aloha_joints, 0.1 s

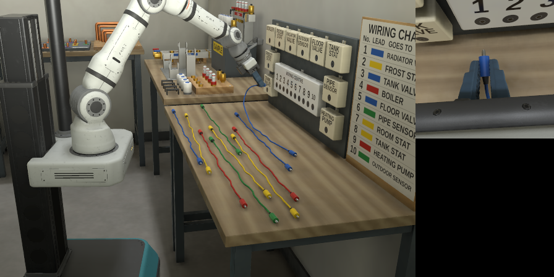R joints -31 29 91 -24 29 38, 672 315 131, 57 10 -82, 19 -98 1, 12. Torso joints 333. Base. Camera 418 -1463 526, 2 94 -33, 100 -2 0
[-0.540, 0.507, 1.583, -0.426, 0.508, 0.658, 0.11, 0.333, 0.000, 0.000, 0.000]

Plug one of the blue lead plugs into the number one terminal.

[-0.525, 0.546, 1.516, -0.372, 0.531, 0.598, 0.00, 0.333, 0.000, 0.000, 0.000]
